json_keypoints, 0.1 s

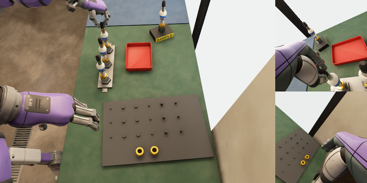R 417 -46 381, 0 0 -100, 100 0 0, 96, tips 15 -12 123, 21 106 124, 4 106 125, -13 107 122. L 505 497 191, 0 0 -100, -98 -20 0, 10, tips 16 -34 124, 24 -59 126, 6 -59 125, -10 -42 56. Base. Camera 558 -250 806, 6 51 -86, 98 -18 -4
{"right": {"points": [416.9, -46.4, 501.5, 359.2, -46.1, 381.3, 475.2, -46.1, 381.6], "thumb": [14.9, -12.0, 123.1], "index": [21.1, 105.6, 124.2], "middle": [3.9, 106.3, 125.3], "ring": [-12.5, 106.7, 121.6]}, "left": {"points": [505.2, 497.6, 311.0, 490.5, 494.3, 191.0, 519.5, 500.2, 190.9], "thumb": [15.5, -34.4, 124.3], "index": [24.2, -59.1, 125.6], "middle": [6.0, -58.9, 124.9], "ring": [-9.8, -42.5, 55.8]}, "base": [0.0, 0.0, 0.000]}

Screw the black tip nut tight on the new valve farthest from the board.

{"right": {"points": [417.2, -46.4, 501.3, 359.5, -46.2, 381.2, 475.5, -46.2, 381.4]}, "left": {"points": [506.0, 498.1, 311.0, 495.8, 500.2, 191.0, 515.3, 495.9, 191.0], "thumb": [16.4, -46.0, 120.9], "index": [22.4, -52.1, 123.4], "middle": [6.0, -55.0, 123.5], "ring": [-9.8, -42.3, 56.2]}}
